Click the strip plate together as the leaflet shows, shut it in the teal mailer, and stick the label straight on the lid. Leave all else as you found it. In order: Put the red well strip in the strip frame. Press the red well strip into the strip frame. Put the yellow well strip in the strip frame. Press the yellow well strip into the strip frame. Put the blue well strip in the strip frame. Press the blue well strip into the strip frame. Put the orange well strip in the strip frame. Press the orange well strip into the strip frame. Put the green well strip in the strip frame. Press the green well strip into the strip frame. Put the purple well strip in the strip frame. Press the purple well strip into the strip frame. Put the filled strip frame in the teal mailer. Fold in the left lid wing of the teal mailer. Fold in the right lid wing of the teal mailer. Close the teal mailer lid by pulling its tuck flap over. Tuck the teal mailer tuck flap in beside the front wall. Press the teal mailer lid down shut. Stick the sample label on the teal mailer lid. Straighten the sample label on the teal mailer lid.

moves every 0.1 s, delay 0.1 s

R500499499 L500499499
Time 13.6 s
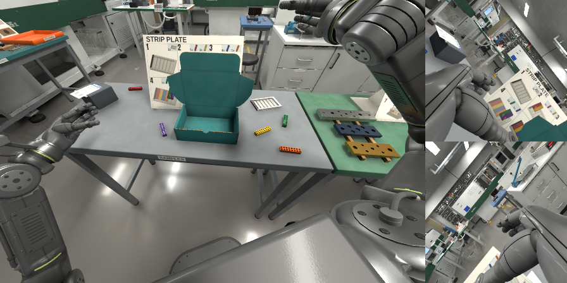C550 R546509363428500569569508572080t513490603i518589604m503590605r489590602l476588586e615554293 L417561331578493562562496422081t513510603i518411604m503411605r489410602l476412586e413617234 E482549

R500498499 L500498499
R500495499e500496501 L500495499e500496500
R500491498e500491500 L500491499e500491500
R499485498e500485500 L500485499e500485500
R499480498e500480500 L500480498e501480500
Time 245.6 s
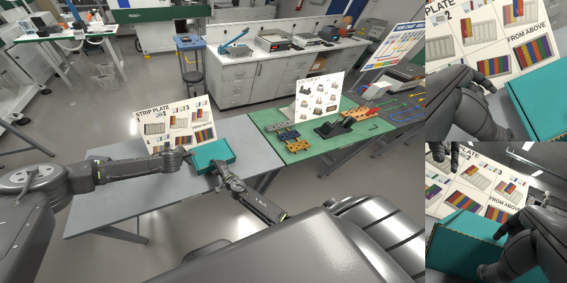C550 R500664348450575544486444582026t513511605i513565605m505536563r492534555l482532550e574623259 L470643348534593516543500410042t513498605i513423605m505464562r492466555l482467550e408574280 E481550

R501475498493497497500i500503500
hold
hold
R500497498499499499500i500501500
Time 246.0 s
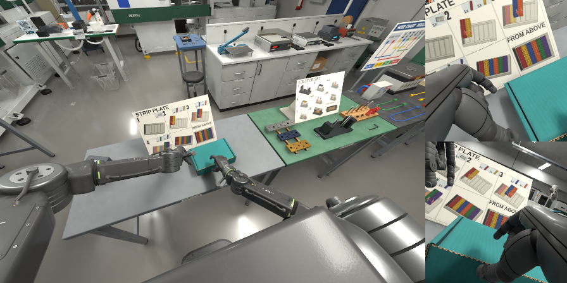C551 R500657347452579537483450585027t513511605i513567605m505536563r492534555l482532550e584616269 L470643348534593516543500410042t513498605i513423605m505464562r492466555l482467550e407574280 E481550

hold
hold
hold
hold
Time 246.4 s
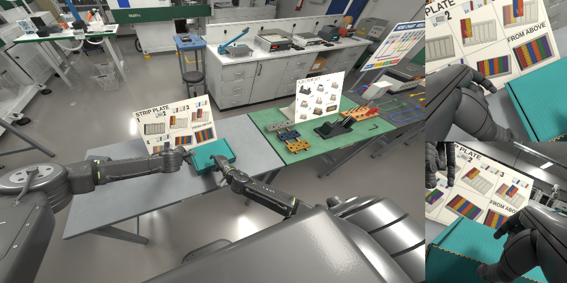C551 R500657347452580536482451585028t513511605i513567605m505536563r492534555l482532550e586616271 L470643348534593516543500410042t513498605i513423605m505464562r492466555l482467550e408574280 E481550

Lt500501500i500499500m500500502
Lt500504500i502495500m499497515
Lt500508500i505491500m499486533
Lt500510499i505492500m500459539
Lt500508498i505493499m501450527
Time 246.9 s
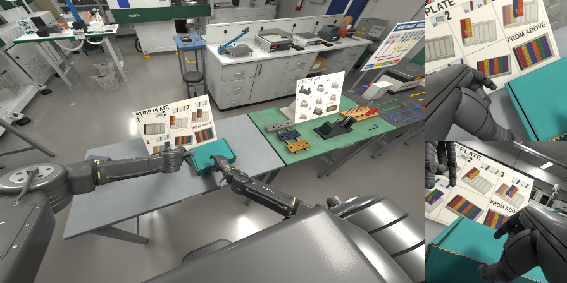C551 R500657347452580536482451585028t513511605i513567605m505536563r492534555l482532550e586616271 L470643348534593516543500410055t513504605i516416605m504458587r492466555l482467550e408574280 E481550

Li503496499
Lm501481500
Lt500501500
hold
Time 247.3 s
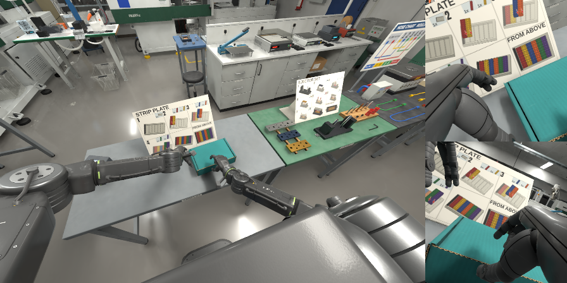C551 R500657347452580536482451585028t513511605i513567605m505536563r492534555l482532550e586616271 L470643348534593516543500410081t513510603i520411604m505412605r492466555l482467550e408574280 E481550

Lm500499500
R501495500 L497500497501501501500t500491501i500504501m500505500
R505484502499500499500 L490501494504502503500t500488501i500509501m500510500
R511469505498500497500 L481502489507503507500t500489501i500513501m500512500e487500490
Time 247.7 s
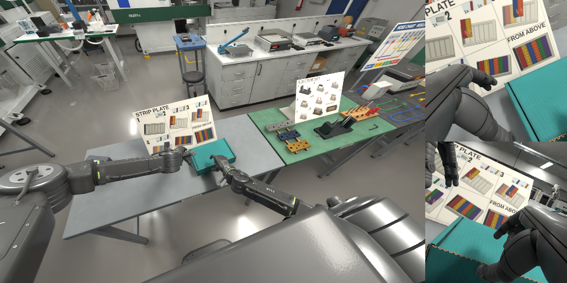C551 R500656347452580536482451585028t513511605i513567605m505536563r492534555l482532550e586615271 L470643348533593517543501410080t513506604i520413605m505413605r492466555l482467550e407574280 E481550

R517453508496500496500 L471504483511505511500t500488500i500512500m500512500e480501484
R522441510495500495500 L463506479514506514500t500488500i500511500m500512500e476502479
R525434511495500494500 L459508477516507515500t500488500i500511500m500512500e473505474
R527431511494499493500 L457509476517507515500t500487500i500511500m500512500e473507471
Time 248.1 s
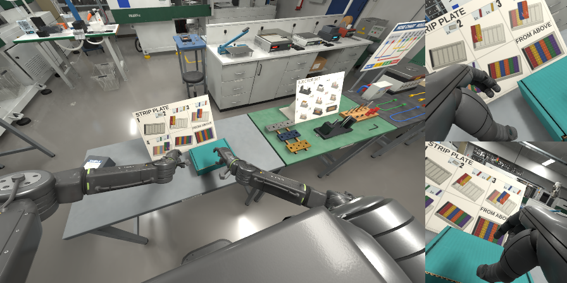C551 R505643350455583534481454587028t513511605i513567605m505536563r492534555l482532550e594608279 L461645343524594526538515409050t513491605i520429606m505429605r492466555l482467550e402574276 E481550

R528429512494499493500 L457512476517508515500t500490500i500511500m500512500
R529429512494500493500 L458513477518508514500t500494499i500503499m500503499
R529429513494500493500 L459516477518509513500t500501500i500501500m500501500
R530429513494500494500 L461518477519509513500t500498500i500503500m500502500e483515468
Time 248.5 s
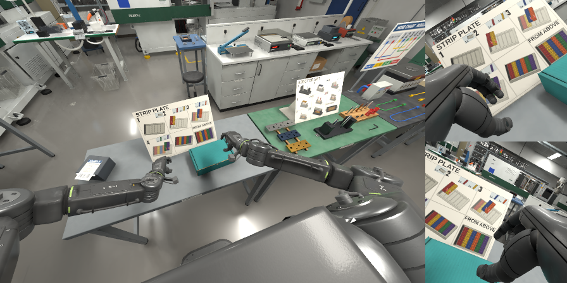C551 R514622354461588528478461589028t513511605i513567605m505536563r492534555l482532550e604590289 L448648337512590541526537411029t513480604i520439605m505439605r492466555l482467550e394577267 E481550

R530429514494500494500 L462521478519510512500t501485496i499509498m500509498r500500499l500500499e487515470
R530432514495500494500 L462523478519510512500t500501500i500501500m500500501l500501500e490515472
R527440512495500495500 L463524479519511511500t500496499i500502500m500502500r499500500e493519471
R522451509496500496500 L464523479519511511500t499506502i501498501m500498501r500500501l500500501e495521470
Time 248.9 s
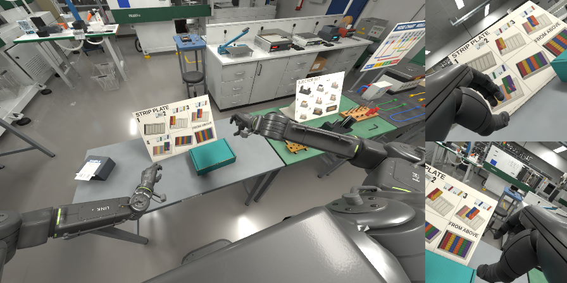C551 R523601359467592523475468592028t513511605i513567605m505536563r492534555l482532550e611572294 L436654332506582557511557418020t513475603i519443605m506443605r492466555l482467550e389581257 E481550

R514468505 L468521481517510509500
L475517484514508507500
L484511489509505505500t500501500
hold
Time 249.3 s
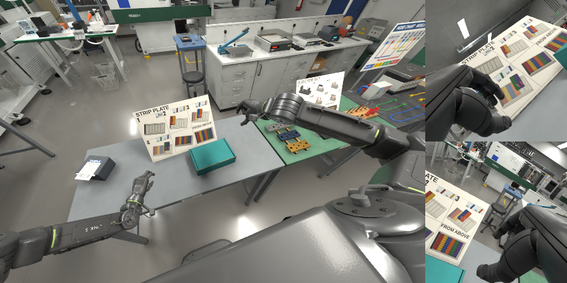C550 R528591361470593520475471592028t513511605i513567605m505536563r492534555l482532550e614564294 L426660327505571570498570429024t512479605i520443605m506443605r492466556l482467550e388587249 E481550

hold
R501499499
hold
hold
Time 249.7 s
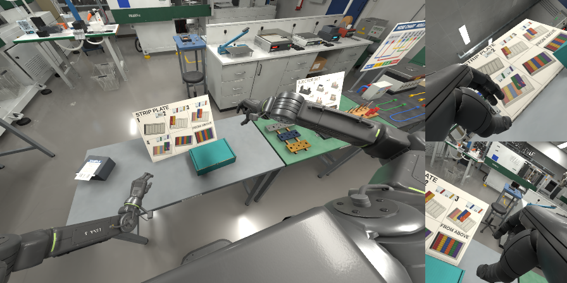C551 R528591361470593520475472592028t513511605i513567605m505536563r492534555l482532550e613563294 L425661326505569572495572431024t512479604i520443605m506443605r492466556l482467550e388588248 E481550

hold
hold
B501503500
B503511500
B506522499
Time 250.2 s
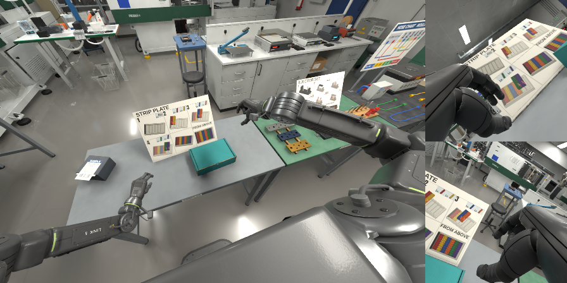C551 R528591361469593520475472592028t513511605i513567605m505536563r492534555l482532550e613563294 L424661326504569572495572431024t512479604i520443605m506443605r492466556l482467550e388588248 E481550

R495499498500500499500 B508533498
B511543498
B513551499
B515558498
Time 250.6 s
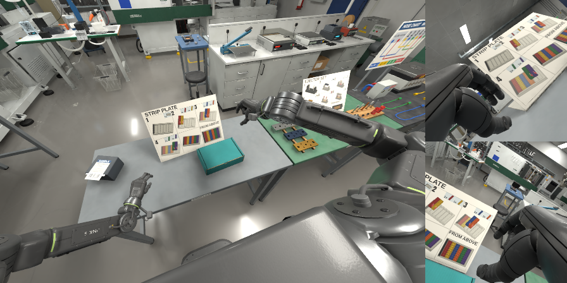C551 R527591361470593520475472592028t513511605i513567605m505536563r492534555l482532550e615564295 L424661326504569572495572431024t512479604i520443605m506443605r492466556l482467550e390588248 E481550

B516562498
B517566497
B518567498
B518567498
